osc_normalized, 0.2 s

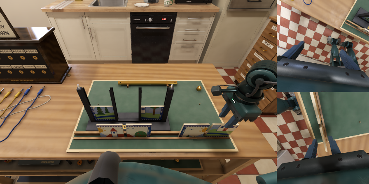R 317 -384 923, 0 0 -100, 98 -19 0, 35. L 315 372 1135, 0 0 -100, 0 -100 0, 110. Base. Head -11 45. Camera 109 -16 1344, 69 -13 -71, -19 -98 0

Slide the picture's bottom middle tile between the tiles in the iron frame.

[-0.002, -0.012, -0.005, 0.000, 0.000, 0.000, 0.35, 0.000, 0.000, 0.000, 0.000, 0.000, 0.000, -1.00, 0.000, 0.000, 0.000, 0.000, 0.000]
